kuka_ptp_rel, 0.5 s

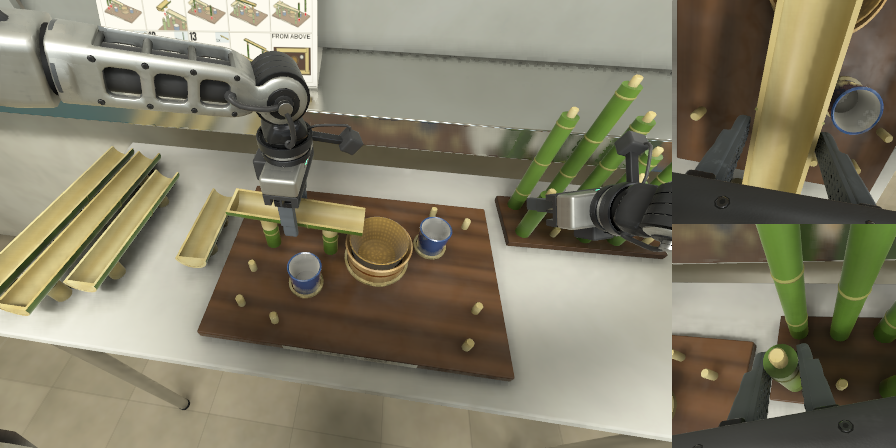R joints 87 65 -118 103 -144 24 60, 537 -289 97, 69 21 -69, 30 -96 0, 24. L joints 92 32 -108 97 -90 73 -25, 446 120 113, 0 0 -100, -100 1 0, 61. Torso joints 446. Base. Head 8 52. Camera 115 10 513, 62 8 -78, 14 -99 0

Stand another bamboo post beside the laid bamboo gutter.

R: PTP_REL {A1 1.73, A2 0.58, A3 -0.48, A4 0.98, A5 2.10, A6 0.67, A7 -1.64}
R: GRIP(0.2)
L: PTP_REL {A1 0.94, A2 0.31, A3 0.54, A4 0.56, A5 0.77, A6 0.93, A7 0.04}
